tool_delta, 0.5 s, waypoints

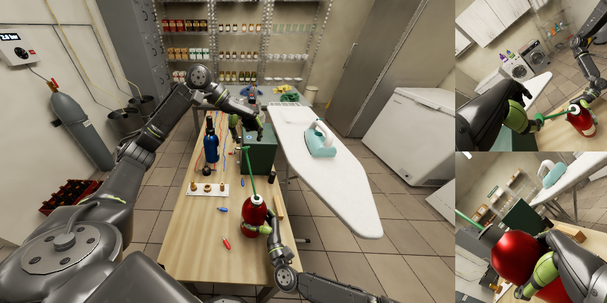R 106 579 317, -73 9 68, 68 0 73, 96, tips 15 -16 120, 21 98 126, 4 92 125, -12 92 121, -27 92 108. L 65 274 397, 23 97 -10, -96 24 14, 32, tips 15 -14 125, 15 -79 126, 6 -44 74, -10 -40 66, -22 -39 60. Base. Head 30 39. Camera 692, 0 63 77, 100 0 0

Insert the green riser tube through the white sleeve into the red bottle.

R500500500500500500498t500500500i500500500m500497500r500500500l500500500 L465517506505510490500t500500500i500500500r500500500l500500500 B500500500 E500500
